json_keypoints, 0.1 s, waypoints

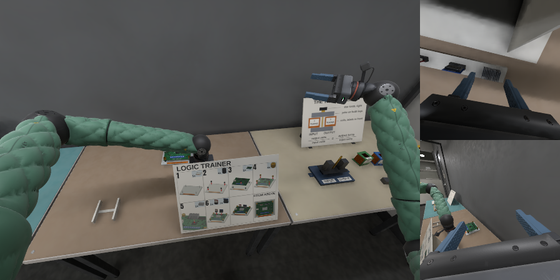R 793 -370 477, 46 89 -7, 87 -43 23, 110. L 659 61 60, 0 0 -100, -18 98 0, 64. Base. Camera 148 0 766, 74 3 -67, 4 -100 0
{"right": {"points": [737.8, -476.1, 484.9, 736.4, -341.7, 461.4, 849.6, -398.1, 491.6]}, "left": {"points": [659.2, 60.9, 180.5, 651.8, 102.3, 60.5, 666.9, 19.8, 60.4]}, "base": [0.0, 0.0, 0.000]}

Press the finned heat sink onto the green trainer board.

{"right": {"points": [738.1, -475.6, 485.1, 736.7, -341.2, 461.4, 849.9, -397.6, 491.8]}, "left": {"points": [659.3, 61.3, 178.7, 651.5, 102.5, 58.7, 667.4, 20.1, 58.7]}, "base": [0.4, -0.3, 0.000]}
